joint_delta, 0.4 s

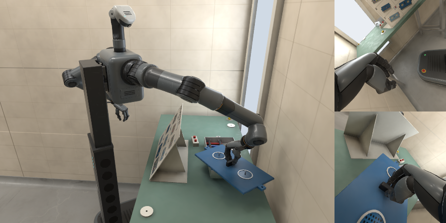R joints 49 83 -81 66 144 -74 -121, 429 -510 118, -1 2 -100, -9 100 2, 10, tips 16 34 123, 25 60 124, 6 60 125, -14 42 57. L joints -66 23 19 126 80 -57 -85, 114 377 30, 0 0 -100, -71 71 0, 19, tips 17 -29 123, 25 -65 124, 6 -64 124, -13 -40 67. Torso joints 830. Base. Camera -255 -1247 810, 38 83 -40, 91 -42 -1

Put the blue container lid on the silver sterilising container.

R512528505633520688714490t506535482i499482492m500481490r500500500 L500500501499502500498501t501500500i500500500m500500500r500500500 B500500500
